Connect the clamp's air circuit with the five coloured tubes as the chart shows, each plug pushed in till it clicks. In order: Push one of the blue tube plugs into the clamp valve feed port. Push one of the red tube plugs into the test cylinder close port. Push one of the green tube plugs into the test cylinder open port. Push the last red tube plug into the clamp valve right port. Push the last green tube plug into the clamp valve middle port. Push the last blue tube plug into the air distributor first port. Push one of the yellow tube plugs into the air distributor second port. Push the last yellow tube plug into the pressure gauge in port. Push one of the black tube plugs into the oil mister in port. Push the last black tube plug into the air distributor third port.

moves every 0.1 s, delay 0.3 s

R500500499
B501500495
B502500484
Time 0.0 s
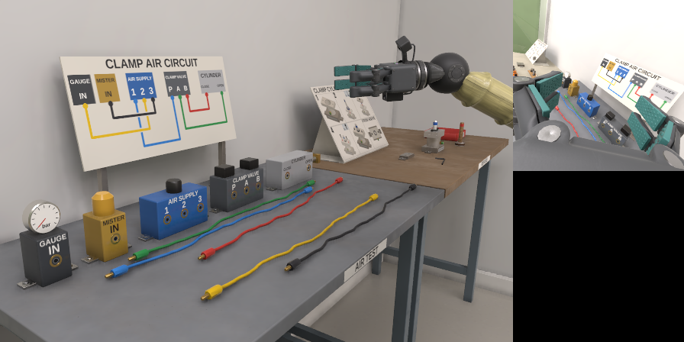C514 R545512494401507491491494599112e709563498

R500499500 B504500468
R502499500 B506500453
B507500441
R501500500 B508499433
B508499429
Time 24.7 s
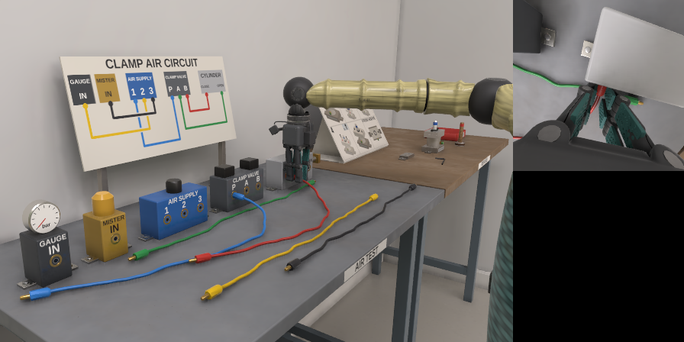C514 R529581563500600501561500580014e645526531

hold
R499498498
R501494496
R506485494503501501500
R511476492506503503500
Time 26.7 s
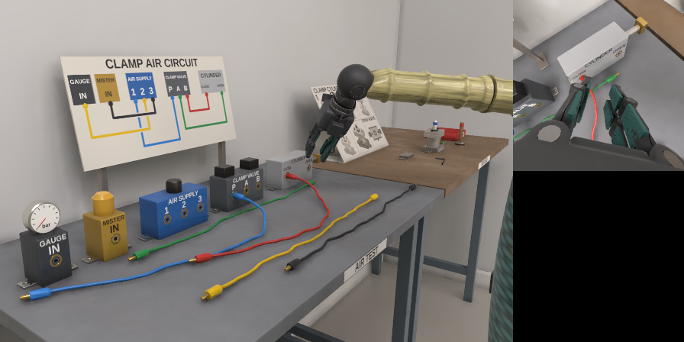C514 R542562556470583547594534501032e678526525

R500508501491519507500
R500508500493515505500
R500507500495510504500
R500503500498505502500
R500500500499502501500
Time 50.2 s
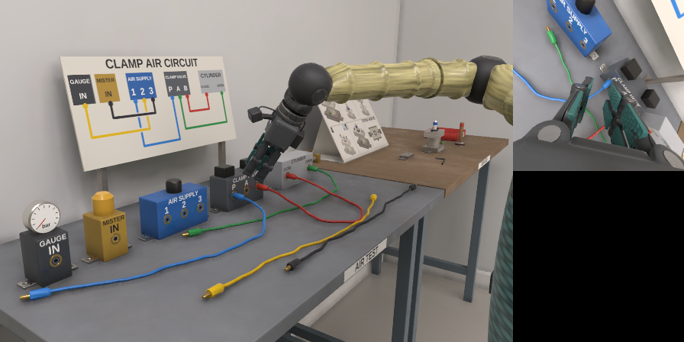C514 R498561496453583531500465594029e633512528

R479511470506477490500e466498494
R485511479505482492500
R491508488504487495500
R496506494502492497500
R499503498
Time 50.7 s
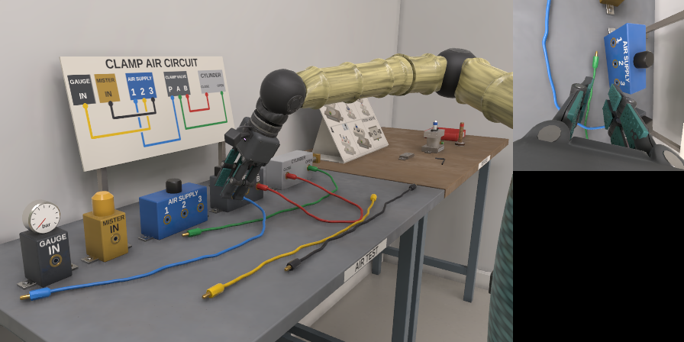C514 R486567479456587522455457578029e614508525

hold
R500500499500500500500
hold
R499500500500500499500
R497502501499500497500
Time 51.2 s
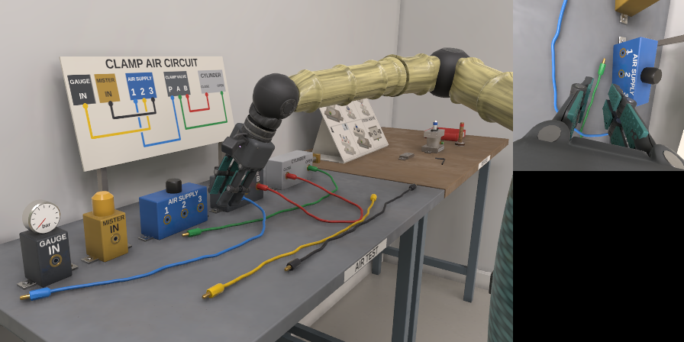C514 R485568477457588521448457574029e612508525

R494505501497501495500
R489510501495502490500
R485515503492502485500
R481518503490502481500
R480520503490503480500
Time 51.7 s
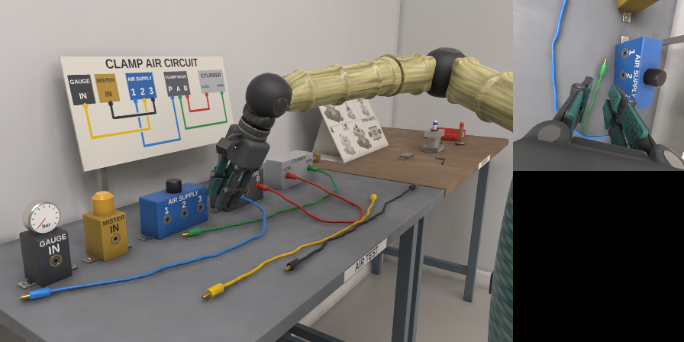C514 R482571478465592517446465576029e607508523

R481522502491502482500e457515487
R485524502493502485500e464518489
R492523502496501491500
R497520500
R500514500
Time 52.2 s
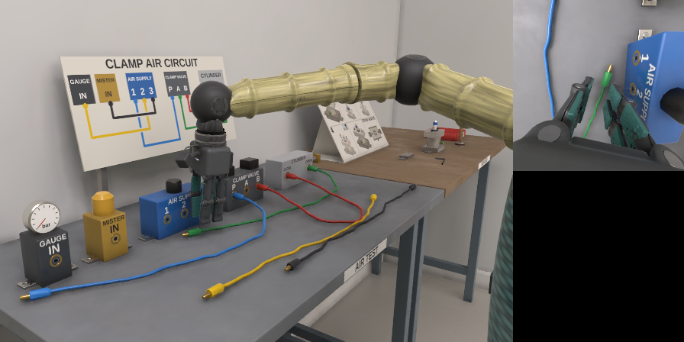C514 R473582479498600501443497582029e586514517

R501510500
hold
R500502499
hold
hold
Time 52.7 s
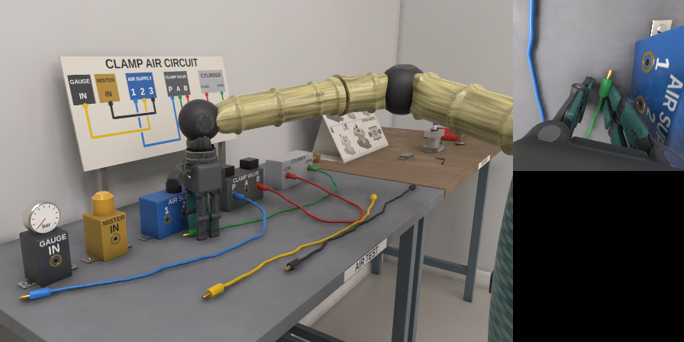C514 R472588480500600500443500582029e584518517

R500502499500500500471
hold
hold
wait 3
R499502501
hold
